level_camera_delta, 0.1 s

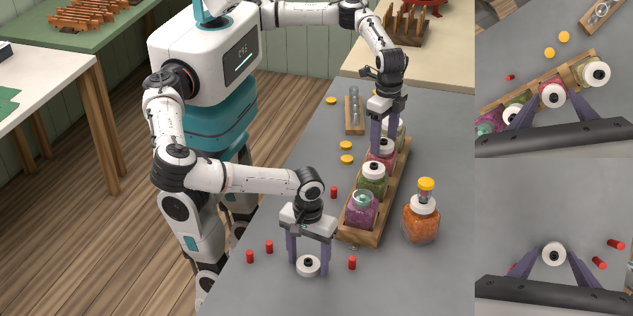R 92 1079 969, 0 100 0, -85 0 53, 76. L 335 973 1305, 0 100 0, 69 0 72, 74. Base. Camera 1096, -5 61 79, 100 8 0

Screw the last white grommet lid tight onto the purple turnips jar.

R500500500500500500449 L500500500500501500500 B500500500
